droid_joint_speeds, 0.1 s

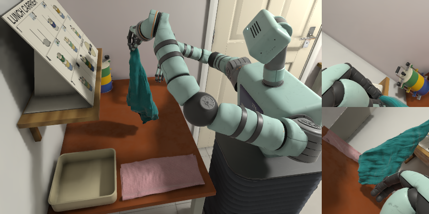R joints -2 72 33 101 150 -95 -28, 408 -427 150, 15 27 -95, 46 83 31, 44, tips 12 11 104, 18 68 105, 3 68 105. L joints 118 18 -44 64 96 -74 29, 545 -200 428, 28 -32 -90, -38 83 -41, 0, tips 10 -33 105, 16 -40 105, 4 -40 106. Torso joints 175. Base. Camera 551 629 753, -11 -80 -59, -99 13 1

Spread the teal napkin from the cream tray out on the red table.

[0.00, 0.00, 0.00, 0.00, 0.00, 0.00, 0.00, 0.45, 0.000, 0.000, 0.000, 0.000, 0.000, 0.000, 0.000, 0.000, 0.000, -0.20, -0.23, 0.43, -0.64, 0.58, 0.11, -1.25, 1.00, 0.000, 0.000, 0.000, 0.000, 0.000, 0.000, 0.000, 0.000, 0.000, 0.000, 0.000, 0.000, 0.00]
